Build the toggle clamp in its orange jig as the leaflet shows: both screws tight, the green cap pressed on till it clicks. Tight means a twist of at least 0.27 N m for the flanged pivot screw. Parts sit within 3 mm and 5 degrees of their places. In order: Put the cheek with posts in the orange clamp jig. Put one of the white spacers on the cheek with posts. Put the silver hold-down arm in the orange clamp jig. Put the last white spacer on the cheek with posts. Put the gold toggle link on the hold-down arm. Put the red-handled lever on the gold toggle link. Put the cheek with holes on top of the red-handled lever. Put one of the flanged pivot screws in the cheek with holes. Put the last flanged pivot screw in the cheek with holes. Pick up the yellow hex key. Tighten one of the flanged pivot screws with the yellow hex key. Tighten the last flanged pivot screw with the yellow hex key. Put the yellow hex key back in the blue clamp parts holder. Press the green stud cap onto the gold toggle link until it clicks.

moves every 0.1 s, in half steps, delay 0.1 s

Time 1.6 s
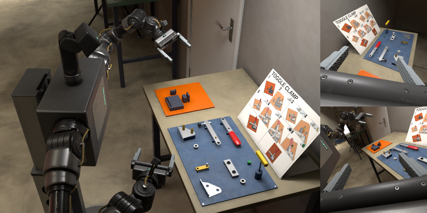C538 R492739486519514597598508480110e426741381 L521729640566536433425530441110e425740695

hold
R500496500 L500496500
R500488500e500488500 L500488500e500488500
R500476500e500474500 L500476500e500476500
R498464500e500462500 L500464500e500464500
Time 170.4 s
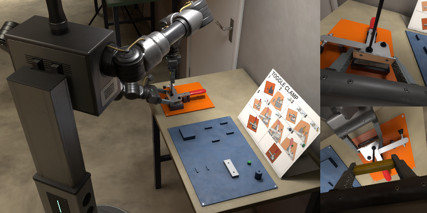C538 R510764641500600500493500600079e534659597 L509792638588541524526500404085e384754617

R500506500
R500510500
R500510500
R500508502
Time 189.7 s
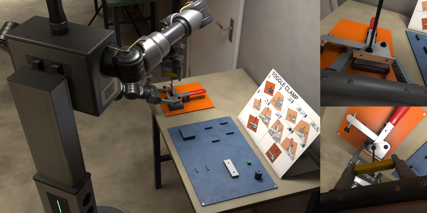C538 R509764642500600501594500467079e534659597 L509792638588541524527500404085e384754617

R500498500498392500500
R502500500500392500500e500502500
R500500500500390500500e500502500
R498500500500390500500e502504498
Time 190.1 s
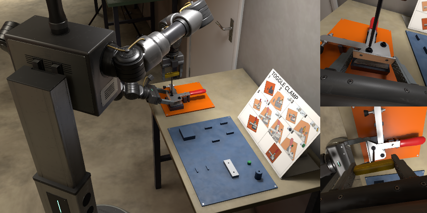C538 R510764642500600500590500544079e534659597 L509792638588541524527500404085e384754617

R500498500500392498500e500500500
R500500500500392498500
R500500500500392500500e500500500
R498500500498400500500
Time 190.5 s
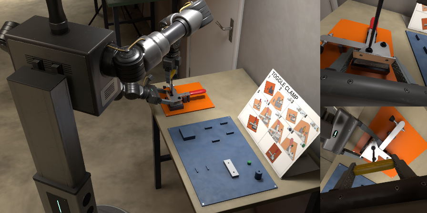C538 R510764642501600501531499595079e534659597 L509792638588541524527500404085e384754617

R500498500498436500500
hold
R498498500500496500500
R498500500
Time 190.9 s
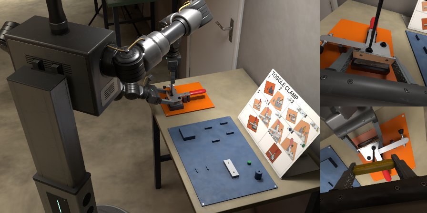C538 R510764642500600500493500600079e534659597 L509792638588541524526500404085e384754617

hold
R500506500
R500510500502500500500
R500512500
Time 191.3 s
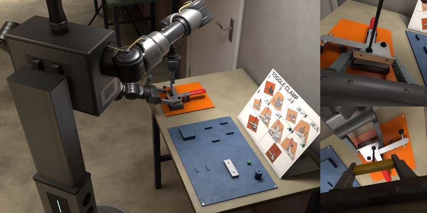C538 R510765642500600500493500600079e534659598 L509792638588541524527500404085e384754617

R500510498
R498506500500506500500
R498502500500518500500
R498500500500550500500
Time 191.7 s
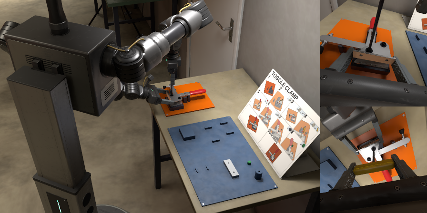C538 R510767641500600501496499600079e534660598 L509792638588541524527500404085e384754617

R500500500500584502500
R500500500500600502500
R500500500502604502500
R498500500502606500500
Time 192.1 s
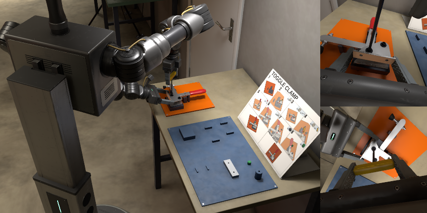C538 R509767641500600500553499585079e535664597 L509792638588541524526500404085e384754617

R498500500500606500500
R498500502500606502500
R500500500502606502500
R500500500502602502500e504516494 Le500500500
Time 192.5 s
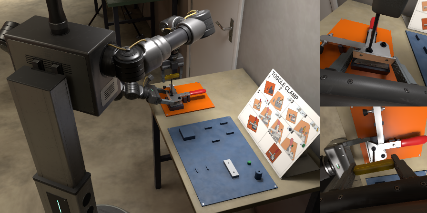C538 R509767641500600500597500523079e537669595 L509792638588541524526500404085e384754617

R498500502500604500500
R498500502500606500500
R498500502500606500500
R500500500502604502500e504506496 Le500500500
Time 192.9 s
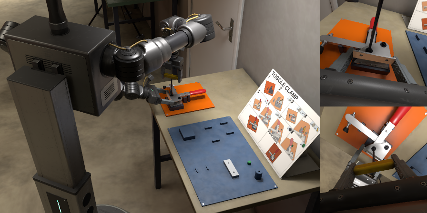C538 R509767642501600500586500449079e538673594 L509792638588541524526500404085e384754617

R500500500502604502500e502496498 Le498500500
R500500500502604500500
R500500502500604500500e498500502 Le498500500
R500500502500604502500
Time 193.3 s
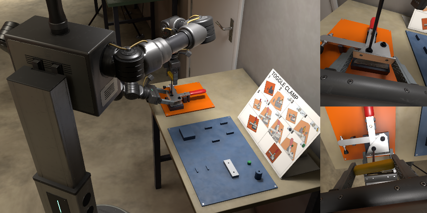C538 R509767641500600501528501404079e539674594 L509792638588541524527500404085e384754617

R500500500500606500500e500502500 Le498500500
R500500500502604500500e500494502 Le500500502
R500500500500604500500
R500500500500606500500e498500502 Le498500500
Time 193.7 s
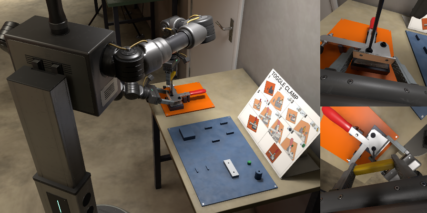C538 R509767642500600501453501412079e539674594 L509792638588541524527500404085e384754618

R500500500500602500500e498494502
R500500500502580500500
R500500500500556500500
R500500500500546500500
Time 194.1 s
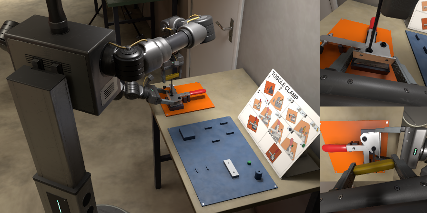C538 R509767642500600501410501457079e539674594 L508792638588541524526500404085e384753618

R500500500500542500500e500498500
R500500500500528500500
hold
hold
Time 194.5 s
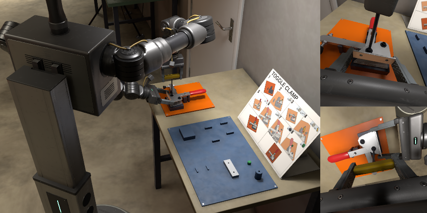C538 R510767642500600500402500479079e539674594 L509792638588540524526500403085e384754618

R498500500500492500500 L498498502500498500520
R498498500502480500500
R498486500502482500500
R500472500500488500500e498466500 L500500498
